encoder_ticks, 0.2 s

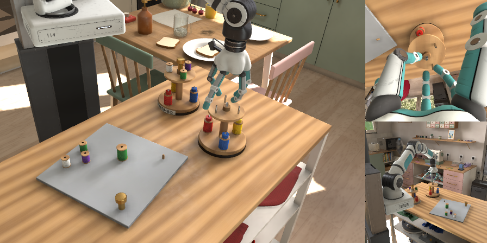R joints -31 51 67 0 62 -9, 639 354 188, 0 0 -100, 76 65 0, 37, tips 0 -27 146, 111 -36 131, 16 21 146, -16 21 146, -110 -36 131. Torso joints 724. Base. Camera 1370 -234 754, -69 41 -59, 48 88 5
1691,2628,2805,2047,2757,1945,37,0,-27,146,111,-36,131,16,21,146,-16,21,146,-110,-36,131,724,0,0,2048

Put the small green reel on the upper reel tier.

1694,2614,2816,2047,2763,1942,38,0,-28,146,112,-37,130,16,21,146,-16,21,146,-112,-37,129,724,0,0,2048
